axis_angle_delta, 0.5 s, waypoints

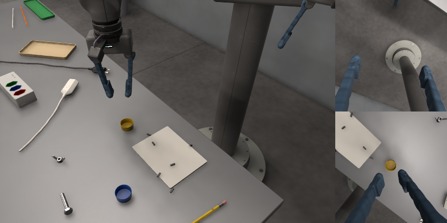R 528 -377 149, 4 3 -100, 19 -98 -2, 31. L 416 97 248, 0 -1 -100, -39 -92 1, 124. Camera 1062 -161 596, -72 -11 -68, -16 99 0

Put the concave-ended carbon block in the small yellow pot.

right position: 5.0 10.2 -7.2; rotation: 0.01 -0.13 0.99 27.2; gripper: 1.0
left position: 0.0 3.3 0.0; rotation: 0.94 0.35 0.07 0.4
